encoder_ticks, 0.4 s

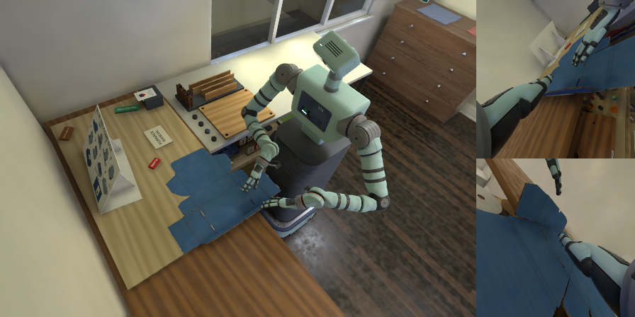R joints 31 23 -65 109 8 -85 86, 415 6 813, 32 1 -95, 90 32 30, 19, tips 47 87 63, 23 114 88, 4 124 91. L joints 8 50 -21 121 58 -54 17, 427 210 869, 22 -13 -97, -76 59 -25, 25, tips 47 -87 62, 23 -121 81, 4 -129 86. Torso joints 280. Base. Camera 1027 532 2050, -42 -45 -79, -80 60 9
2403,2305,1311,3283,2134,1083,3027,19,47,87,63,23,114,88,4,124,91,2143,2621,1806,3424,2710,1439,2237,25,47,-87,62,23,-121,81,4,-129,86,280,0,0,2048

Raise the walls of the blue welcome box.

2314,2433,1269,3440,2059,1101,3035,25,47,88,63,23,122,80,4,129,86,2181,2345,1727,3399,2372,1269,2443,25,47,-87,62,23,-121,80,3,-130,85,281,0,0,2048
